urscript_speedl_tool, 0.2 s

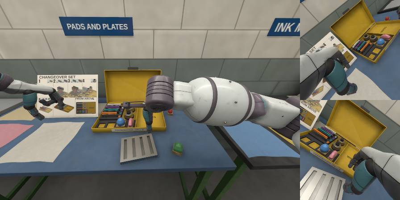R -7 344 384, -3 100 2, -7 -2 100, 57, tips 21 20 153, 30 97 155, 6 96 154. L -469 277 395, 0 100 1, -35 1 -94, 39, tips 21 -17 153, 21 -99 155, 8 -54 93. Base. Camera 1303, 0 48 88, 100 0 0

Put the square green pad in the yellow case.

speedl(in_tool([-0.159, -0.093, -0.005, 0.04, -0.04, 0.51]), a=5) # right
rq_move(134) # right
set_thumb([0.000, 0.000, 0.000]) # right
set_index([0.000, 0.000, 0.000]) # right
set_middle([0.000, 0.000, 0.000]) # right
speedl(in_tool([0.000, 0.000, 0.000, 0.00, 0.00, 0.00]), a=5) # left
rq_move(170) # left
set_thumb([0.000, 0.000, 0.000]) # left
set_index([0.000, 0.000, 0.000]) # left
set_middle([0.000, 0.000, 0.000]) # left
set_base([0.000, 0.000, 0.00])
